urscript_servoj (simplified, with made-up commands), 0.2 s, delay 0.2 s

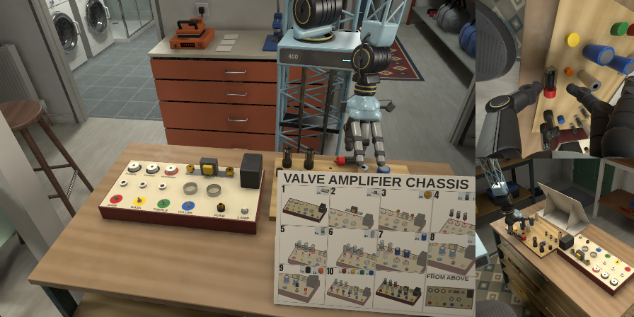R joints -47 33 -17 142 -17 -6 30, 456 204 81, 25 0 -97, 90 36 23, 46, tips 0 -36 176, 30 124 157, 0 33 178, -30 124 157. Torso joints 556. Base. Camera 1363 160 708, -74 -29 -61, -33 94 -5
servoj([-0.8136, 0.5783, -0.2945, 2.4747, -0.3034, -0.1019, 0.5158])
rq_move(178)
set_thumb([0.000, -0.036, 0.176])
set_index([0.030, 0.124, 0.157])
set_middle([0.000, 0.033, 0.178])
set_ring([-0.030, 0.124, 0.157])
set_torso([0.556])
set_base([0.000, 0.000, 0.0000])

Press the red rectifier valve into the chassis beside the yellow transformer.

servoj([-0.8430, 0.6093, -0.3171, 2.4773, -0.2831, -0.1383, 0.5215])
rq_move(187)
set_thumb([0.000, -0.033, 0.176])
set_index([0.030, 0.126, 0.156])
set_middle([0.000, 0.031, 0.178])
set_ring([-0.030, 0.125, 0.156])
set_base([0.000, 0.000, 0.0003])
